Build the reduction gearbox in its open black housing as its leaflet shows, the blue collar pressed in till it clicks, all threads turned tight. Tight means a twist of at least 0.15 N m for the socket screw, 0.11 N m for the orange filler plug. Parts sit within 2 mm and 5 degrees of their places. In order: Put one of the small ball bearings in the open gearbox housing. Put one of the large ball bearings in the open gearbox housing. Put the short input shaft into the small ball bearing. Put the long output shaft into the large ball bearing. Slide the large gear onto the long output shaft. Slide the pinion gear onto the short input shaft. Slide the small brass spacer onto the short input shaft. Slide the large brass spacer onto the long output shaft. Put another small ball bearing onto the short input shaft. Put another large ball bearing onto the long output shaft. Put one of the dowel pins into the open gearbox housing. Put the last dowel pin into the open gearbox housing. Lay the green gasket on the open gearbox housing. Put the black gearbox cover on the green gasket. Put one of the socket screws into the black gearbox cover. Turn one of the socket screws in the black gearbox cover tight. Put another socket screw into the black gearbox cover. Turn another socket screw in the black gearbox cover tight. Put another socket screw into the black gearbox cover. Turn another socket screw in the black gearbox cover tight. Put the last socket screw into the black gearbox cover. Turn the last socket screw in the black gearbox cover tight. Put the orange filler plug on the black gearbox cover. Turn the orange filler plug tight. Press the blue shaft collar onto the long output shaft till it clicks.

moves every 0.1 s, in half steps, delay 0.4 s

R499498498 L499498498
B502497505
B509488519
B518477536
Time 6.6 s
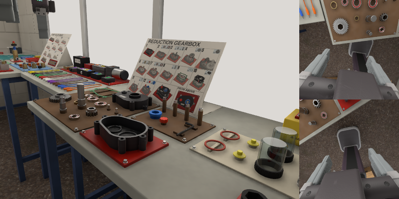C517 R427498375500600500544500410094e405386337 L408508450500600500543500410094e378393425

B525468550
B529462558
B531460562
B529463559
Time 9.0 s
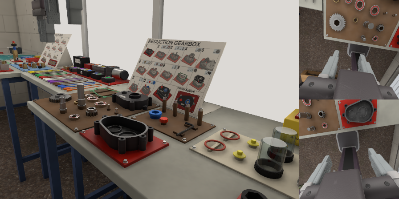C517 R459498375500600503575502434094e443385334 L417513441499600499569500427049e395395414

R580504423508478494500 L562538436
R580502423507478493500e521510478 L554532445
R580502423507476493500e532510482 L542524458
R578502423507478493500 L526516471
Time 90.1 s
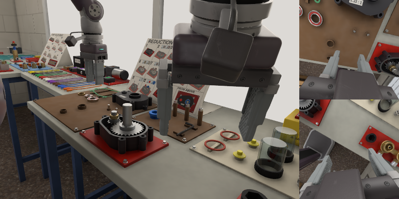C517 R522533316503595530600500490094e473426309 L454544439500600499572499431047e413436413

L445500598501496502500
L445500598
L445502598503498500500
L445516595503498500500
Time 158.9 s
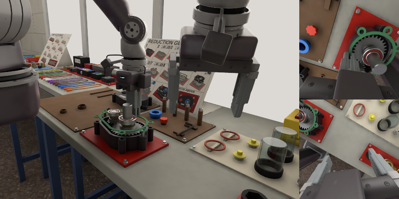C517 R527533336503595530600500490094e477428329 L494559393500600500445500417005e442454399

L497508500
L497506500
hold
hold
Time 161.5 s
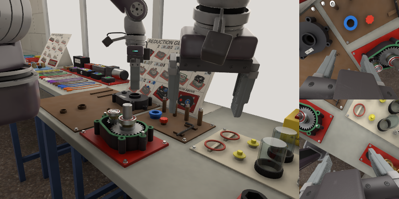C517 R527533337503595530600500490094e477428329 L492545427500600499517499402063e436447419

L494508558502466499500
L495504538502476499500
L497502520
hold
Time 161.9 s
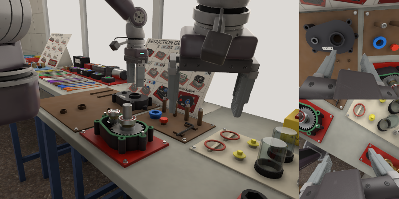C517 R527533337503595530599500490094e477428329 L491548448500600499558499419063e437452430

hold
hold
hold
L496514501
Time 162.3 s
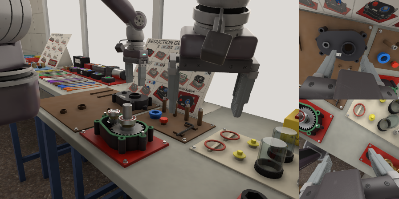C517 R527533336503595530599500490094e477428329 L491550456500600499570499428063e437454433

L496530501
L496540501
L494544499
L494540499
L497530500
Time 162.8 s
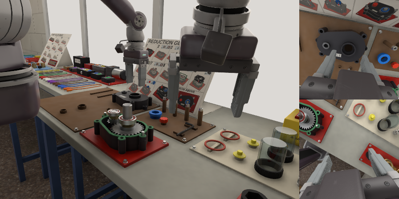C517 R527533336503595530600500490094e477428329 L491552456500600499569500428063e438456433

L498516501
hold
L497498500
L497498500500500500460
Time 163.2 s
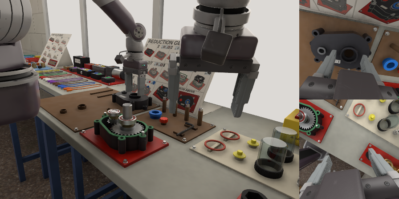C517 R527533336503595530600500490094e477428329 L490561455500600499569500428063e440461434

L497498500500500500460
L497498500500500500460
L497498500500500500490
L497498500500500500490
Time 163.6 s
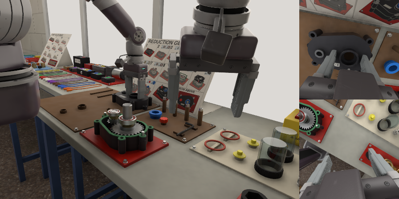C517 R527533336503595530600500490094e477428329 L490563456500600499569500428063e440462434

L497498500500500500490
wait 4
L497488500
L497478500
L497466500
L498458497
L498446484
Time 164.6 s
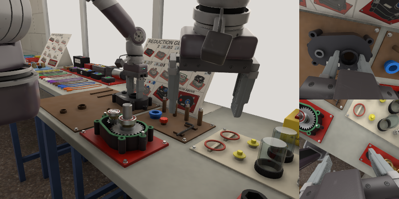C517 R527533336503595530599500490094e477428329 L490563455500600499569500428048e440461434

L497442468
L497444451
L495450435
L497456419
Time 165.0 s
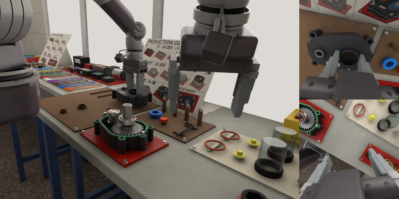C517 R527533337503595530600500490094e477428329 L490556455500600499569500428048e438456432

L497460406
L497464399
L496466395
L496468395
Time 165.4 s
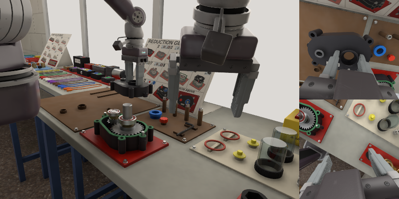C517 R527533336503595530600500490094e477428329 L490545443500600500569500428048e435447424

L496470395
L496468395
L496468395
L497470399
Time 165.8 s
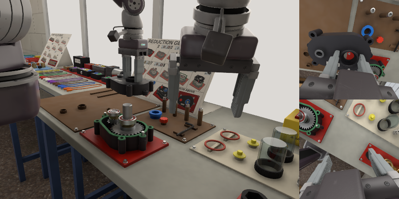C517 R527533336503595530600500490094e477428329 L490538420500600500569500428048e433441412

L496474405
L497488419
L496502436
L498514462
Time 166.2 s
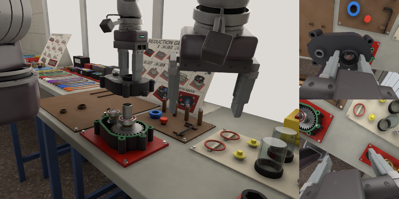C517 R527533336503595530600500490094e477428329 L490532397500600500569500428048e431438401

L498520484
L497514495
hold
hold
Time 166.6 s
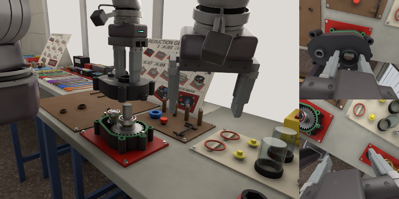C517 R527533336503595530599500490094e477428329 L490531381500600500569500428048e431440394

hold
L497508502
L497524502
L497538502
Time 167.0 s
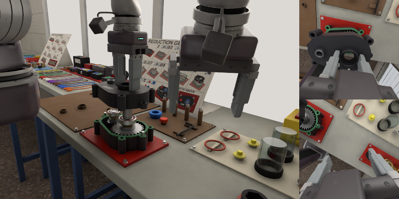C517 R527533336503595530600500490094e477428329 L490534380500600499569500428048e432441393

L497546500
L497542500
L496528501
L496512501
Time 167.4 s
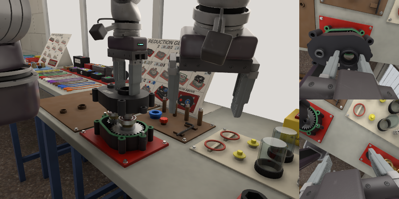C517 R527533336503595530599500490094e477428329 L490540380500600499569500428048e434443393

hold
hold
hold
L497496500
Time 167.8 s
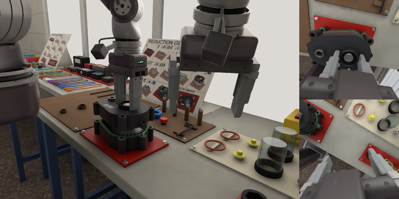C517 R527533336503595530600500490094e477428329 L490547380500600499569500428048e436447393

L497502500
L497506500
L496506501
L496506501
L496506501
L497506500
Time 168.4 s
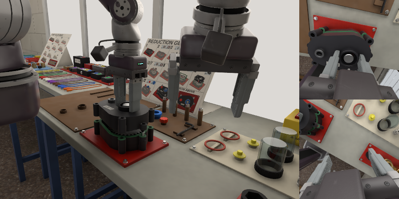C517 R527533336503595530600500490094e477428329 L490548380500600499569500428048e437448392

L497504500
L497502500
hold
L497498500
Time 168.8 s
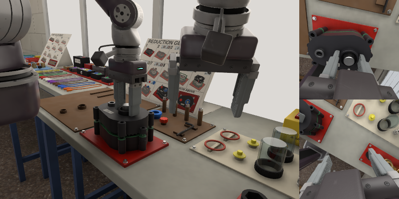C517 R527533336503595530600500490094e477428329 L490551380500600500569500428048e438449392

hold
hold
L497496500
hold
hold
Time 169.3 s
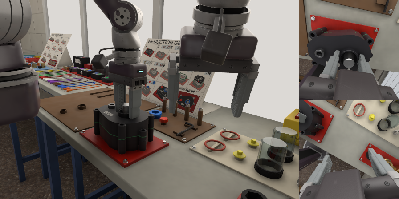C517 R527533336503595530600500490094e477428329 L490552380500600499569500428048e438450392

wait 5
L497498500500500500510
L497498500500500500509
hold
L496500501500498500500
hold
hold
R497498502500500500460 L498496501
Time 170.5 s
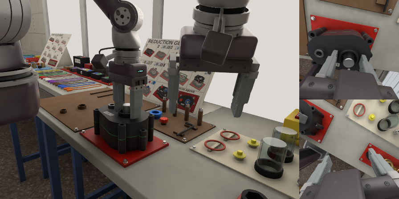C517 R527533336503595530599500490094e477428329 L490552380500600499569500428057e438450392

R500500514498504501460 L497484500
R505504528497508502460 L496468501
R509508547497512502472 L491448509500504497500
R514512564495516503500 L483438522500508497500
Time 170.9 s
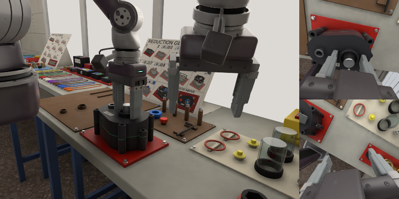C517 R527533337503595530599500490086e477428329 L490552380499600499570500428057e438450392

R518514580493520505500 L465450547501514494500
R520518591492524506500 L447470574501518492500
R522520597492526506500 L437484587503520490500
R522518597492526506500 L435490588504520492500
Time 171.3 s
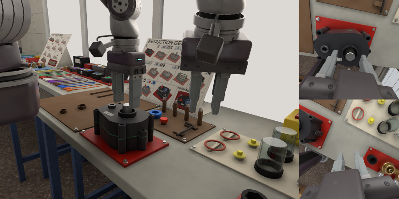C517 R529535346503596526598502481028e479429334 L488542382501600500567499426057e433443394

R522518597491526504500 L435492588504520492500
R522520597492526503500 L435494588504520492500
R522520597492526503500 L433494589505520494500
R524518596491526504500 L435492588507518493500
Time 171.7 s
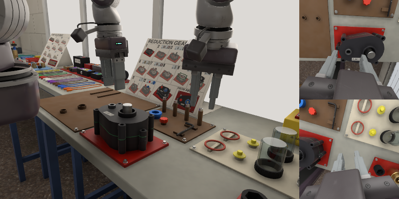C517 R534540367502598519593505463028e485433346 L476537400508600500556495417057e421432403

R522518597490526503500 L433492589507518493500
R522518593490526503500 L433492589507520493500
R520516584491522501500 L433492589507520493500
R515512570493518500500 L435494588507518493500
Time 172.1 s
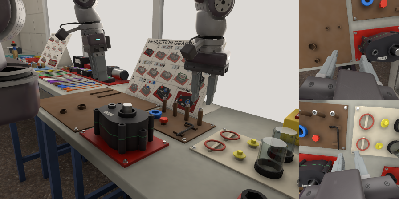C517 R540545388501599510583505445028e492441360 L462536419515599501542494410057e409426411

R511508551494514499500 L435494588507518493500
R509506533497510500500 L434494586507520493500e467496526
R503502518e505514511 L441494579508518494500e479492529
L450496568509514496500e487494526
